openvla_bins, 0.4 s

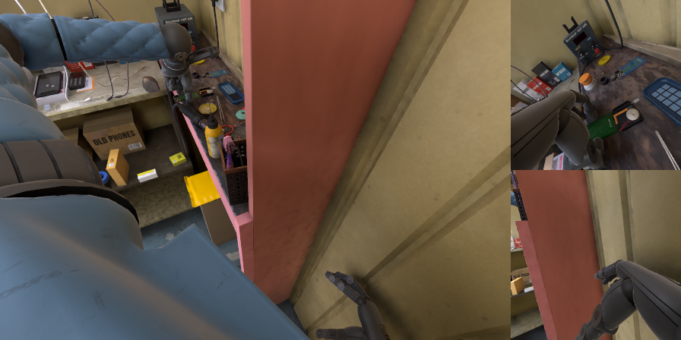R 161 299 527, -67 5 74, 33 -88 35, 96, tips 17 -13 122, 29 106 123, 6 107 125, -18 107 121. L -210 -222 721, 1 66 75, 51 64 -57, 19, tips 17 -21 108, 26 -69 109, 6 -44 64, -13 -41 58. Camera 1386, 0 -65 -76

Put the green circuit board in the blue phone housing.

128 128 128 128 128 128 255 128 128 128 128 128 128 128 128 128 128 128 128 128 121 120 128 128 128 11 128 128 128 128 128 128 128 127 127 128 128 128
